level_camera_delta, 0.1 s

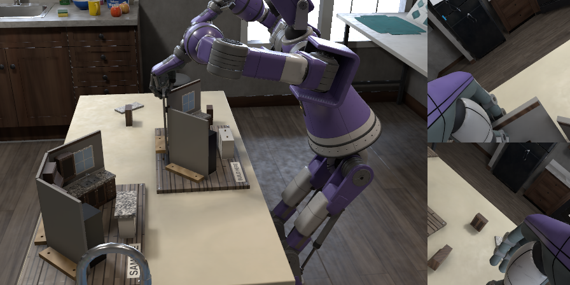R -45 545 1988, 0 100 0, -96 0 -29, 20, tips 15 29 125, 23 64 126, 6 64 126, -10 40 65. L -160 591 1546, -4 100 -1, 99 4 16, 1, tips 15 -38 124, 24 -54 126, 7 -55 125, -10 -38 59. Base. Camera 831, 0 44 90, 100 -1 0

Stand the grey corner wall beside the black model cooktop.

R500500500t500499500r500500500 L500514500500500500499t503477490i496512495m499511494r500500500 B500500500
